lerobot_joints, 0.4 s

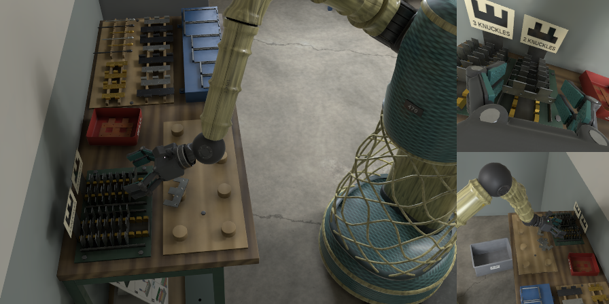R joints 129 11 10 101 -135 -52 -34, 937 -328 65, 77 -49 -40, -53 -85 0, 99. Torso joints 559. Camera 1198 470 1038, -40 -54 -74, -80 60 -1
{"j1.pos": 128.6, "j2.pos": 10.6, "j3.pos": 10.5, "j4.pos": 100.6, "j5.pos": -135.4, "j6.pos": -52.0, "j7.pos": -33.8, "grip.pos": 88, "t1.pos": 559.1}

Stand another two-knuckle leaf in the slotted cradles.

{"j1.pos": 127.2, "j2.pos": 10.6, "j3.pos": 10.2, "j4.pos": 100.5, "j5.pos": -137.3, "j6.pos": -52.2, "j7.pos": -32.5, "grip.pos": 80, "t1.pos": 559.1}
